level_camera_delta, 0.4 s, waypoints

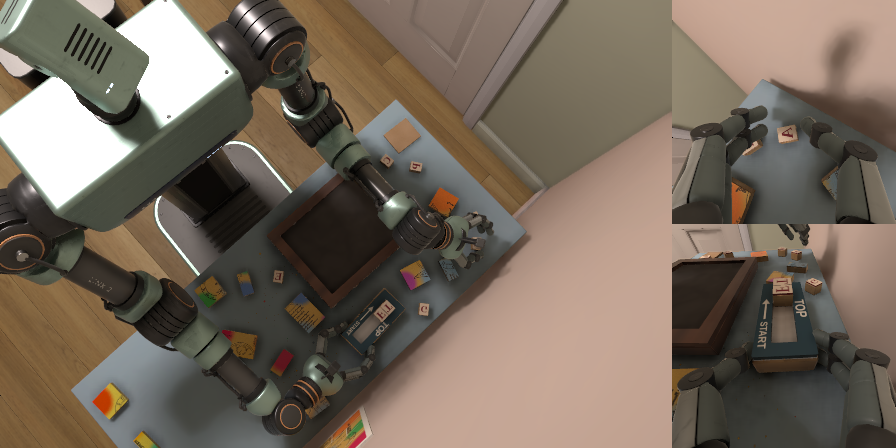R 42 1335 -36, 62 47 63, 71 -1 -70, 59, tips 0 -38 145, 12 37 146, -12 39 147. L 320 1302 177, 71 71 0, -22 22 -95, 36, tips 0 27 146, 12 -26 146, -12 -26 147. Base. Camera 1361, 0 99 17, 100 0 0

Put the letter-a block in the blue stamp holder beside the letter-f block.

R499502501501500501485t500525494i500481496m500478496 L500519500501500500501t500500500i500501501m500500500 B500500500
